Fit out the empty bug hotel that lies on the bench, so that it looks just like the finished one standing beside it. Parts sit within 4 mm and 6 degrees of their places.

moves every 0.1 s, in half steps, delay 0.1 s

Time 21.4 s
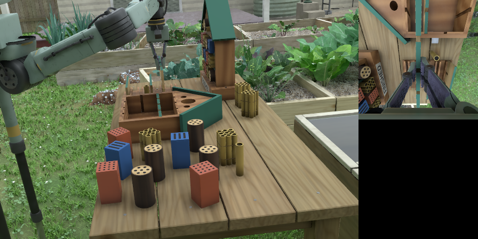C522 R475579600501600501400501492008e450532513

R466500400e460504408
R466504398e454508408
R466504402e450510412
R466504400e444514414
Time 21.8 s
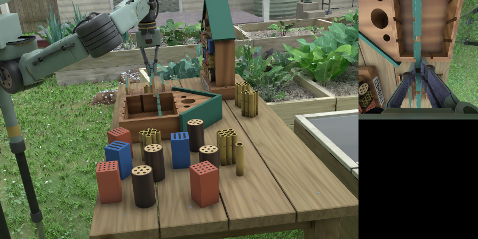C522 R468579578501600501400501492008e442532492

R466506404e442520420
R468510408e440522426
R476512430e452522444
R486516456e470516468
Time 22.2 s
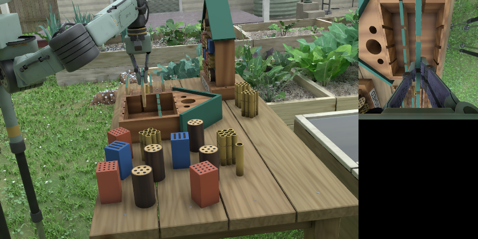C522 R460581556501600501400501492008e427538471

R494518480
R498516492
R500510500
hold
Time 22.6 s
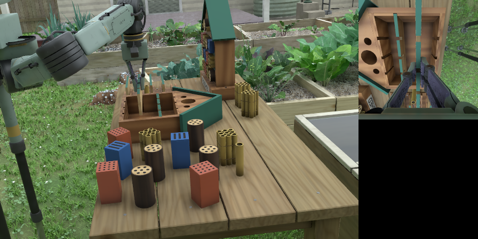C522 R458585551500600500400500492008e425540469

R500502500
hold
R500500500
hold
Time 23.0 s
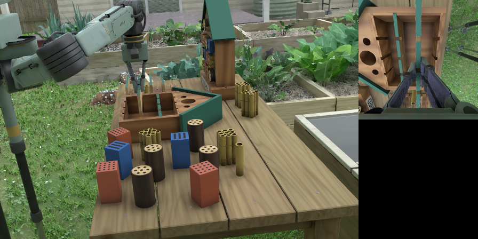C522 R459585552500600500400500492008e425540469

hold
R500508502
R498516502
R498524502
R500528500
R502540500e502518496
